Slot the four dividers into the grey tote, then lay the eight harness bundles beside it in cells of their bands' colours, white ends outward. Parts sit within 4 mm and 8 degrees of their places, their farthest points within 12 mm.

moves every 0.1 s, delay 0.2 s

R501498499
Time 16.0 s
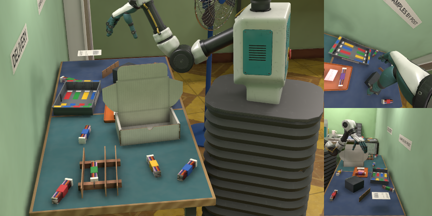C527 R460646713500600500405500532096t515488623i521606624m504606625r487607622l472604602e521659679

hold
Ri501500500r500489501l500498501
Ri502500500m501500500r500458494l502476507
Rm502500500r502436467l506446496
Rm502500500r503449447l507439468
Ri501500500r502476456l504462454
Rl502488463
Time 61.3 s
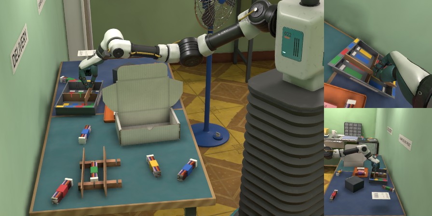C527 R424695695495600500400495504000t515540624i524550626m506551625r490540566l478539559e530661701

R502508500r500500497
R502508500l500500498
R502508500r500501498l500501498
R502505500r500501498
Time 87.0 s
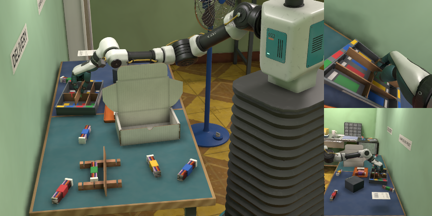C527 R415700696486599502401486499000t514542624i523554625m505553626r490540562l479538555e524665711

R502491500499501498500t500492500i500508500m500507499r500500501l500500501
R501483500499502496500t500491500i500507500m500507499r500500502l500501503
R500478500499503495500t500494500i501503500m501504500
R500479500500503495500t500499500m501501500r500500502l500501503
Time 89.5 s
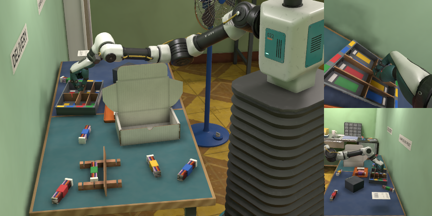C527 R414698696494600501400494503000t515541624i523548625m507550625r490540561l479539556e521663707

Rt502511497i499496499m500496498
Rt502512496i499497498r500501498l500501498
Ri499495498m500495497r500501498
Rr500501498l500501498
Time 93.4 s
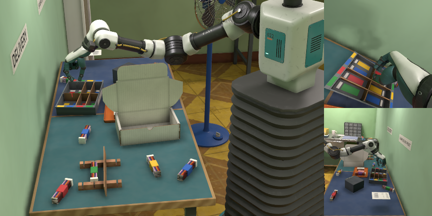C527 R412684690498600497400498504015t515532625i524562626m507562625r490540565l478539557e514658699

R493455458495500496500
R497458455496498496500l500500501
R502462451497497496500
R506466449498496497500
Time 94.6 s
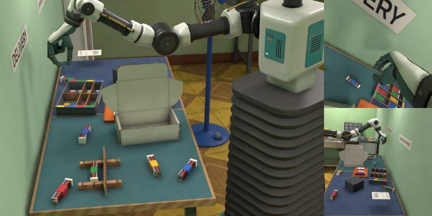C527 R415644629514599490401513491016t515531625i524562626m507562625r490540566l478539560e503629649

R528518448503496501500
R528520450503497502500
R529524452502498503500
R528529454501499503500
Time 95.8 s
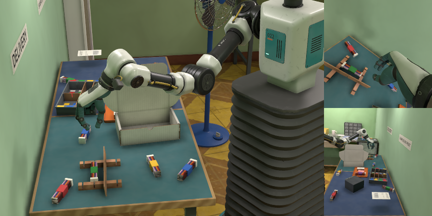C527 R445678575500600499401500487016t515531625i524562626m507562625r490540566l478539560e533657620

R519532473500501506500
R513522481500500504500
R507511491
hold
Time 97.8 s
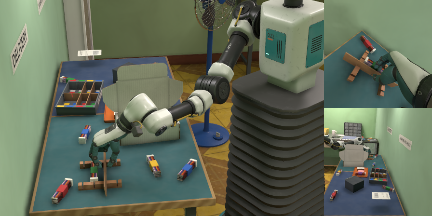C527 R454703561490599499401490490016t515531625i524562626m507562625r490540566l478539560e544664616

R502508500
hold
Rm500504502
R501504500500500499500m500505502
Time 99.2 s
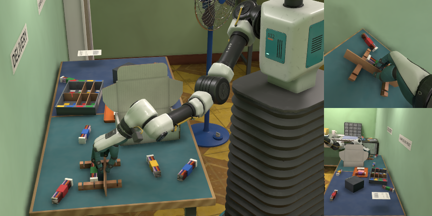C527 R453707561489599499401489490000t515538626i524553626m506554626r490540566l478539560e544664617

Rt505536481i496486492m499488491l501500497
Rt505536480i496484492m499486491r500500497
Rt506535481r500500497l501501497
Rr500500497
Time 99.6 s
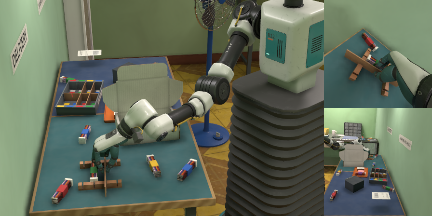C527 R454707561489599499401489490000t514541624i521552625m506552624r490540564l479539557e544664617

Rt504535481i493485493r500500497l500500498
Rr500500497l500500498
hold
Rr500501498l501498500
Ri493488494
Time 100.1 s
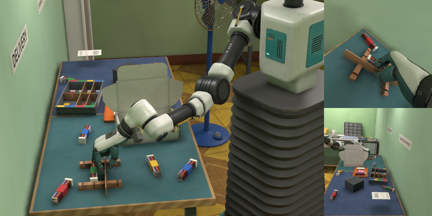C527 R454707561489599499401489490000t516540624i527551625m506552624r490540560l479540554e544664617

hold
hold
Rm500489494
hold
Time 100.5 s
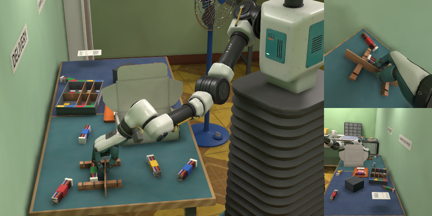C527 R454707561489599499401489490000t515541624i524552625m506552624r491541558l479538554e544664617

hold
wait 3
R501495500
R500487500
R498473503500501500500
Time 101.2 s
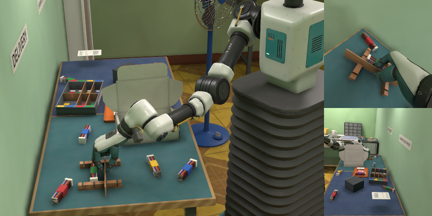C527 R454707561489599499401489490000t516541624i524552625m509552624r491541558l479538554e544665617

R496460509
R492453518500501499500
R487451526500502497500
R484449531500502497500
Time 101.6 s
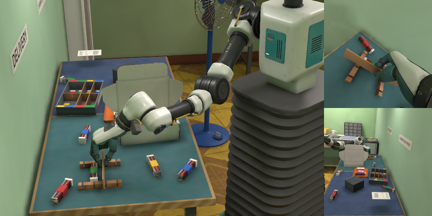C527 R453699563489599499401489491000t516542624i524553625m509553624r491541558l479538554e543664617

R483450533500502497500
R483449533500502497500
R483448533500502497500
R484449532500502497500
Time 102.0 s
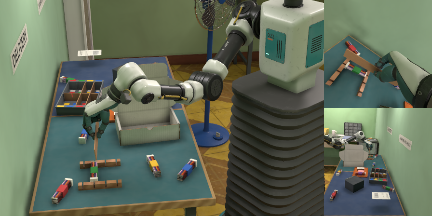C527 R447680574493600499400493493000t516542624i524553625m509554624r491541558l479538554e536661619

R484449533500502498500
R485450534500502498500
R484450536500502497500
R483454539501502496500
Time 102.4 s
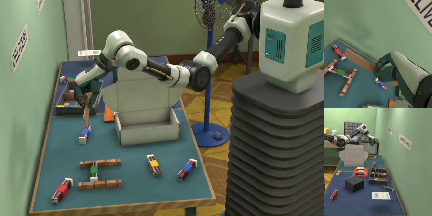C527 R439660587497600499400497496000t516542624i524553625m509554624r491541558l479538554e526652623

R482459543502503496500
R481467548502504496500
R481475551502504495500
R482484555503505495500
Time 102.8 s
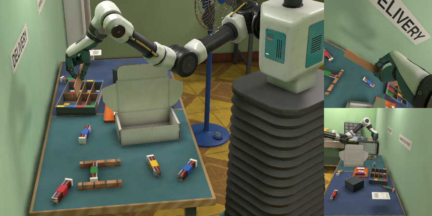C527 R432642603502600500400502499000t516542624i524553625m509554624r491541558l479538554e515640629

R483491557503505495500
R486498558503505494500
R488501560502505494500
R490507560501505496500
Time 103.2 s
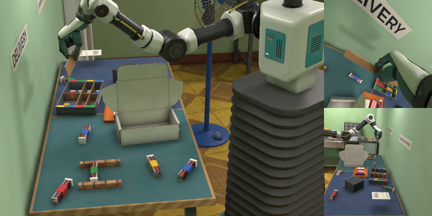C527 R425636625509600502401509506000t516542624i525553625m509554624r491541558l479538554e507631640

R490511559501504497500
R490518557500503499500
R490523554500501502500
R489530550499500505500
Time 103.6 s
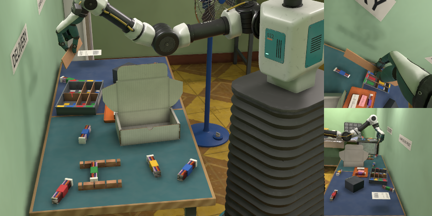C527 R420638646515599503402515512000t516542624i525553625m509554624r491541558l479538554e502630653

R489534547499499507500
R489539543499498508500
R490542539500497509500
R490545536500496510500
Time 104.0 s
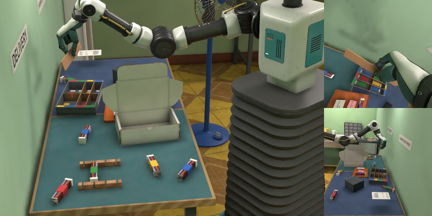C527 R414651670511599502401511512000t516542624i525553625m509554624r491541558l479538554e502640670

R491546535499496510500
R492548533499496509500
R493549530499497508500
R494549524499498506500
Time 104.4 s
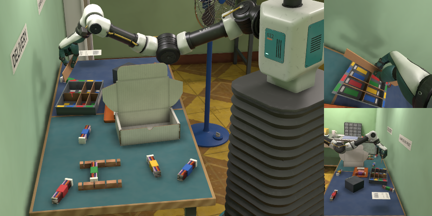C527 R409669685499600502400499507000t516542624i525553625m509554624r491541558l479538554e508653689

R496546518499499505500
R499534510
R501521504
R502508500
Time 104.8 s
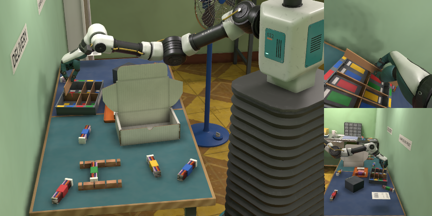C527 R406687695491600501400491504000t516542624i525553625m509554624r491541558l479538554e514659699

R502502500
hold
hold
hold
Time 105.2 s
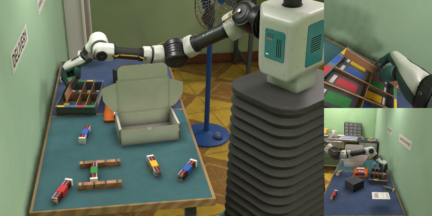C527 R406696696489599500401489504000t516542624i525553625m509554624r491541558l479538554e515661699

hold
hold
R503497499
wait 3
R502499502501500503500
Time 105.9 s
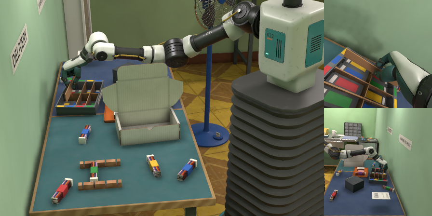C527 R406695696489599500401489504000t516542624i525553625m509554624r491541558l479538554e515661699

R502501503502500506500
R503502503502499505500
R502501501501499503500
R502500500
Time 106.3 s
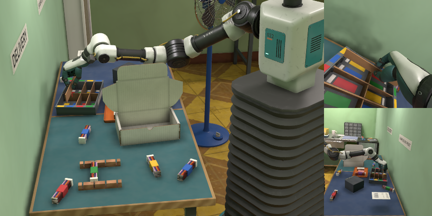C527 R406696697485599502401485504000t516542624i525553625m509554624r491541558l479538554e517662701

R502500499
hold
R501499499
R501499499
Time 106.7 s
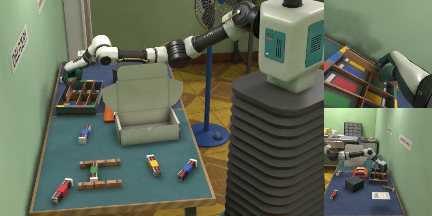C527 R406697697483599502401483503000t516542624i525553625m509554624r491541558l479538554e518663702

R502499498
R502499498
R502499498
R501499499
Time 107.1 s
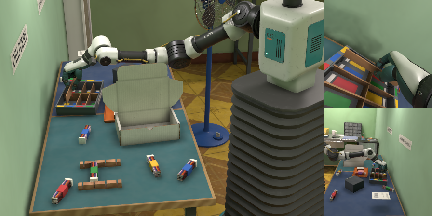C527 R406697697483599503401483503000t516542624i525553625m509554624r491541558l479538554e518664702

R502499499
R502499500499501500500
R503499500
R501499501500500500500
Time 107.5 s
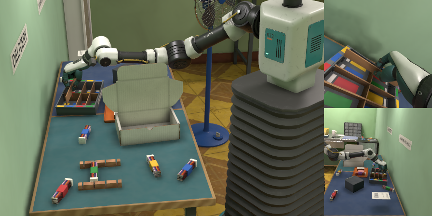C527 R406698696483599502401483503000t516542624i525553625m509554624r491541558l479538554e518664701

R500499500500499500500
R501499500
R503499500499501500500
R502499501
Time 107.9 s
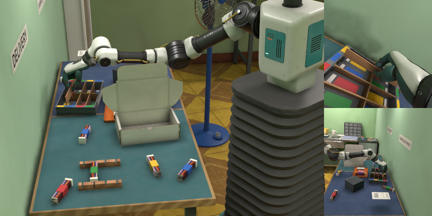C527 R406699697484599502401484503000t516542624i525553625m509554624r491541558l479538554e518664701

R501500501500499501500
R501500500500499501500
R503500500499500500500
R503500500
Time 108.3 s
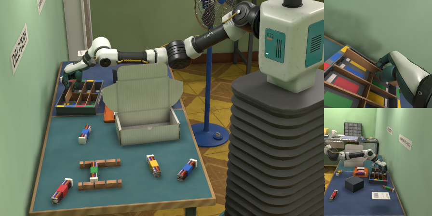C527 R406699697483599501401483503000t516542624i525553625m509554624r491541558l479538554e518664701

R502501500
hold
hold
hold
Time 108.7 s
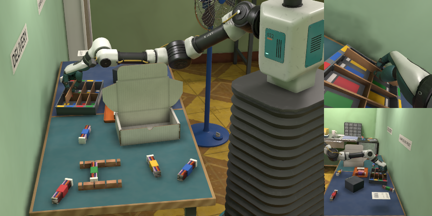C527 R406700697483599500401483504000t516542624i525554625m509554624r491541558l479538554e518664701

R502498500t501518492i498493497m498493497
Rt500499500i500499500m500499500
Rt500498500i500502500m500502500
R502497500t500496500i500504500m501504500
R501491499500500497500t499495500i500507500m500507500r500500502l500500501
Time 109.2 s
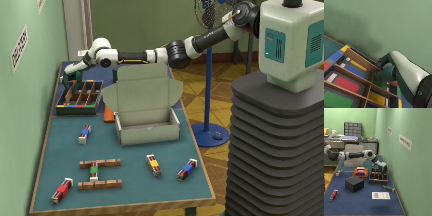C527 R406700697483599500401483504000t516540624i525554626m509554625r491541558l479538554e518664701

R500484499500500494500t499493500i499506500m498506500l500500502
R498479499500500492500t499495500i499503500m498503500r499501504l500501504
R499481499500500492500m498500500r499500504
R500486499l500501503
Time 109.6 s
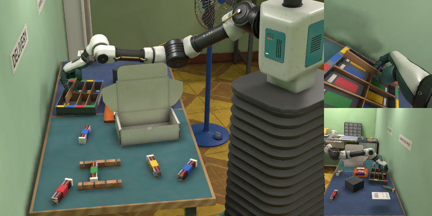C527 R405697697489599500401489504012t515534624i524561625m508561625r491541560l479538555e516662700

Rr500500502
Rr500500502
Rr500500502l500500501
hold
R502498500t500504500i500495500m499496500r500499501
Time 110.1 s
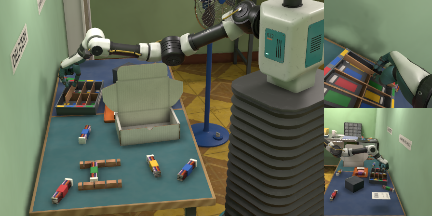C527 R405693697495600500400495504013t515533624i524561625m507561625r490541564l479539559e512657696

hold
Ri500495500m500496501
Rt500503501i500494500m500496501
Rt500503500i500495500m500495500
Rt500504500i500495499m500494499
